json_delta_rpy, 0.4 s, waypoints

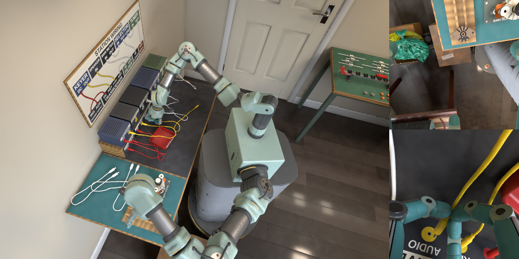R 486 -343 26, 19 -8 -98, 39 92 0, 2, tips 0 -13 133, 2 2 133, -9 6 132. L 458 281 310, 0 0 -100, 0 -100 0, 142, tips 0 82 147, 71 -41 147, -71 -41 147. Base. Camera 352 508 1190, -8 -55 -83, -100 6 5

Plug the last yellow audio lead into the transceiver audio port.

{"right": {"position": {"x": 1.9, "y": -7.7, "z": -4.9}, "grip": 0.00, "thumb": {"thumb_x": 0.0, "thumb_y": 5.1, "thumb_z": -3.1}, "index": {"index_x": -6.0, "index_y": -5.0, "index_z": -5.1}, "middle": {"middle_x": 4.2, "middle_y": -2.3, "middle_z": -3.1}}, "left": {"position": {"x": 0.3, "y": 0.2, "z": -0.2}}, "base": {"forward": 0.1, "left": 0.0, "turn_left": 0.0}}
